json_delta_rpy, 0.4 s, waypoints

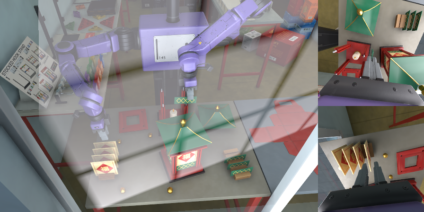R 496 -338 157, 0 6 -100, -100 -3 0, 20. L 387 51 262, 0 9 -100, 100 1 0, 2. Base. Camera 1175 -92 971, -72 0 -69, 4 100 -4

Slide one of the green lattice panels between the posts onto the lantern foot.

{"right": {"position": {"x": 8.2, "y": -7.7, "z": -10.0}, "rotation": {"roll": -3.7, "pitch": -0.1, "yaw": 0.0}}, "left": {"position": {"x": -25.2, "y": -45.5, "z": -8.6}, "rotation": {"roll": -0.9, "pitch": -0.1, "yaw": 0.1}, "grip": 0.00}, "base": {"forward": 0.1, "left": 0.0, "turn_left": 0.0}}
